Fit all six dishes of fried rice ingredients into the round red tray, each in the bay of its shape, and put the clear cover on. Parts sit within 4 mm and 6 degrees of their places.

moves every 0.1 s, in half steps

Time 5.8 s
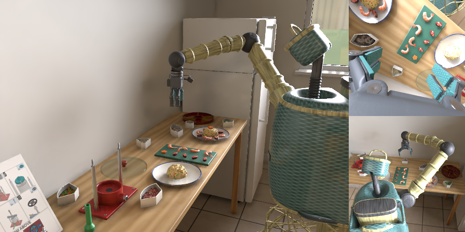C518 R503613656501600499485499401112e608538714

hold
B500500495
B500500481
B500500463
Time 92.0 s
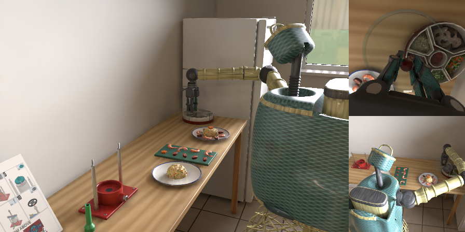C518 R531652769499600500563501578027e650590747

R545496583e525512503
R537498570e516506501
R528498556e511508502
R520498541500500498500e506506501
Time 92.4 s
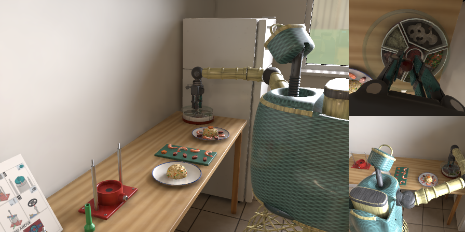C518 R539652784499600500563500578027e655593748

R516502527
R509506516
R501506506
R498506498
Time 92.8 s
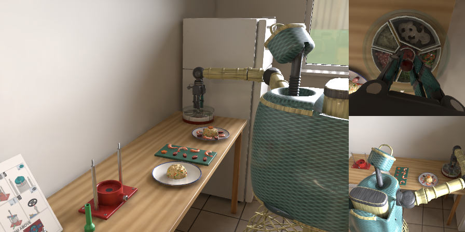C518 R542654790500600500563500578027e655593748

hold
hold
hold
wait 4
R499504496
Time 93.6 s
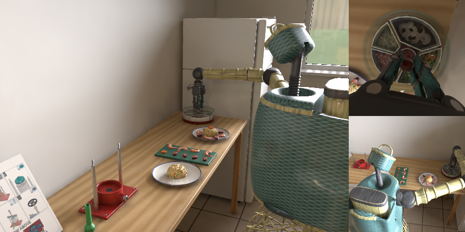C518 R542654790500600500563500578027e655593748

R499514496
R500522498
R500526498
R500520498
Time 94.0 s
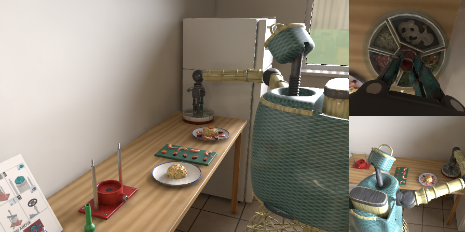C518 R542659789500600500563500578027e655595748

R500510498
hold
hold
hold
R500500498500500500516
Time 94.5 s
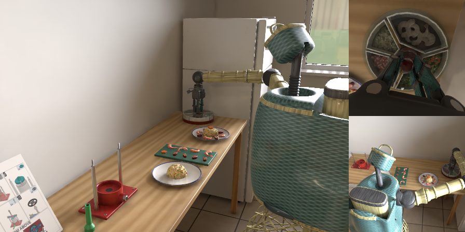C518 R542661789500600500563500578027e655595748

hold
hold
hold
R500490498
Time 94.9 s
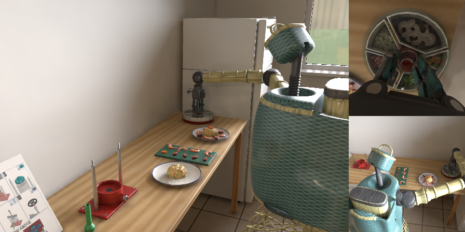C518 R541661789500600500563500578043e655595748

R500474498
R500452498e502490498
R500430498e501482496
R500416500502500500540e501474494
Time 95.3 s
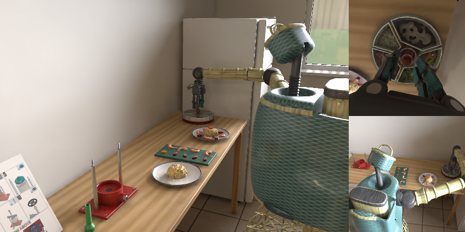C518 R542651789500600500563500578043e655593748

R500414498502500500540e497474495
R502432498500500500540
R500458500500500500540
R500480500500500498527
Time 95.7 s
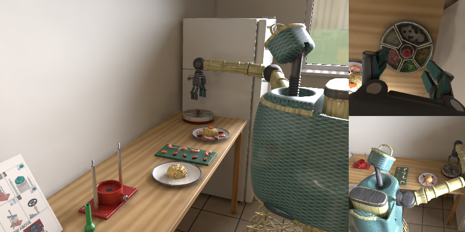C518 R542637789499600500563500578097e655588747

R497492496
R497498496500500500500
hold
hold
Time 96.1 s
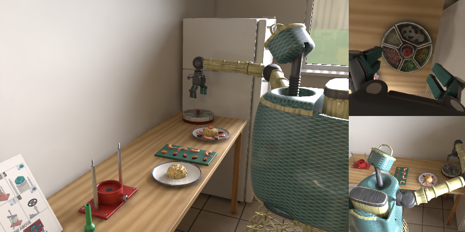C518 R541636789500600500563500578112e655587747

hold
hold
hold
hold
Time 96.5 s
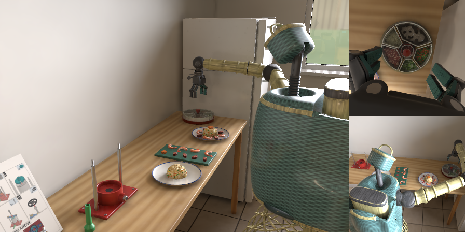C518 R541636789500600500563500578112e655587747

hold
hold
hold
hold
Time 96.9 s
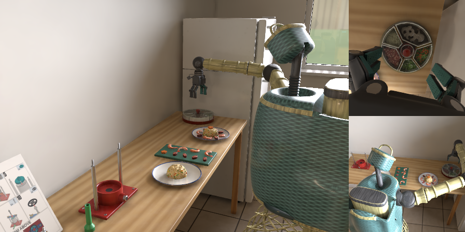C518 R541636789500600500563500578112e655587747

done
